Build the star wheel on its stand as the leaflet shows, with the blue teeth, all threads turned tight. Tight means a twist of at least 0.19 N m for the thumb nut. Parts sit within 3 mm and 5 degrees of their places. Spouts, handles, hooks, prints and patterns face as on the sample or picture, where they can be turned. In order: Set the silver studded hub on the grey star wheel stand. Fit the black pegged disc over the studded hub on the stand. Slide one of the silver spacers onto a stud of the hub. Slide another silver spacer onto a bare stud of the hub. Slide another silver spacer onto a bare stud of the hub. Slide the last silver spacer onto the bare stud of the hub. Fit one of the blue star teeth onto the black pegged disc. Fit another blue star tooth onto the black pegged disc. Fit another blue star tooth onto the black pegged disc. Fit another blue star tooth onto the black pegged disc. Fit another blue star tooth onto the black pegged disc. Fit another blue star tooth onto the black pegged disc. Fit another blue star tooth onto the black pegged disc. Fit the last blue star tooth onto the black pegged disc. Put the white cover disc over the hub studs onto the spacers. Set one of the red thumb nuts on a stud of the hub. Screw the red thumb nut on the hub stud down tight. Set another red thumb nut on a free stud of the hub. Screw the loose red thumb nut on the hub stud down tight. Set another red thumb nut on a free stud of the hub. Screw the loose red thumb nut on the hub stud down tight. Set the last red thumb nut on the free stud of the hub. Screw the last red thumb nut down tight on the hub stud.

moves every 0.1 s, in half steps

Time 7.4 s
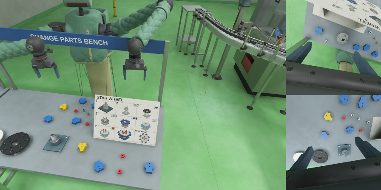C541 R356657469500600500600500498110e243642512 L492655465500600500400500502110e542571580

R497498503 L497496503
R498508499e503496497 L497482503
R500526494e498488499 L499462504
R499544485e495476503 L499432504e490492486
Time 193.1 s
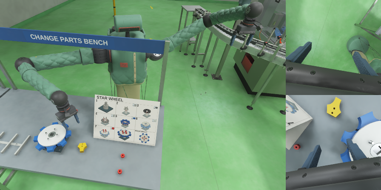C541 R397717419518597485436500423068e293662512 L669618519500600500401500486110e648612634

R589530567476456465500
R580526577479456462500
R573526587481456460500
R564528593485458461500
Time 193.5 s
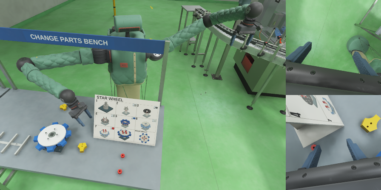C541 R415723435548586481463500407068e288667521 L668618520500600500401500486110e648612634

R553532589490464467500
R543540575494470473500
R527540551498480480500
R510532522
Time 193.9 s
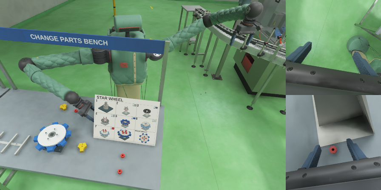C541 R424730449565575488483499401068e286672527 L668618520500600500401500486110e648612634

R502518507
hold
hold
R497500503498500499470
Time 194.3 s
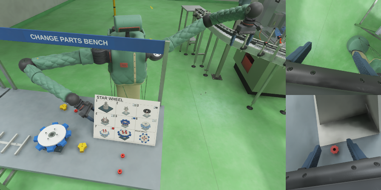C541 R425733450567573490485500401068e286672527 L668618519500600500401500487110e648612634

R497510503
R498520506500502500500
R499528504
R497532501
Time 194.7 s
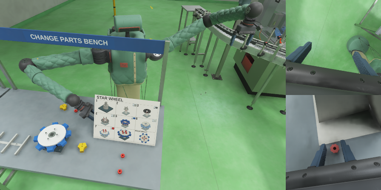C541 R425737451567573489484500401038e286673527 L668618519500600500401500486110e648612634

R497522501
hold
hold
R497498501500500500462
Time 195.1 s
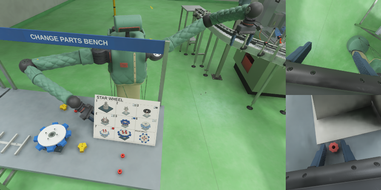C541 R425740451567573489484500401038e286674527 L668618519500600500401500487110e648612634

hold
hold
R499498502
hold
hold
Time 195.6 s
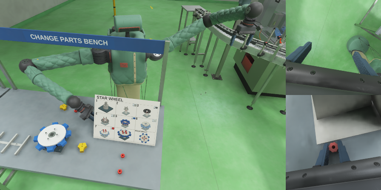C541 R425740451567573489484500401023e286674527 L668618519500600500401500486110e648612634

R497496501
R497484501
R497470497
R485454476
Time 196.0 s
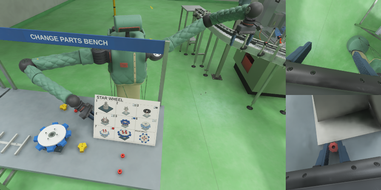C541 R425738451567573489484500401023e286673527 L668618519500600500401500486110e648612634

R471446448e501486492
R459446427e503484484
R452452417e506488481
R446458415e507492479
